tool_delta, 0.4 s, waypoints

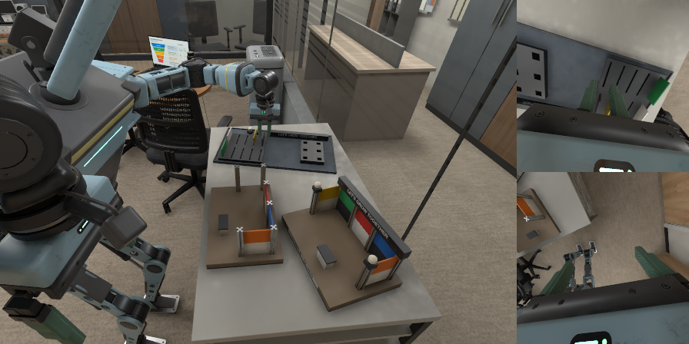R -186 305 165, 0 100 1, -9 1 -100, 110. L 28 561 928, -1 100 0, -100 -1 8, 23. Base. Camera 699, 0 63 77, 100 -1 0

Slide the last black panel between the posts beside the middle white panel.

R500500500 L375510548501500506500
